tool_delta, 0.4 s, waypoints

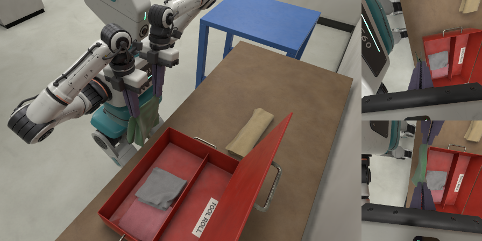R -147 596 542, 5 100 -5, 85 -7 -53, 3. L -81 612 652, -8 96 -26, 84 -7 -53, 3. Base. Camera 904, 0 76 65, 100 -1 0

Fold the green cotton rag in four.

R514523470507488499499 L503521487507482498503 B500500500
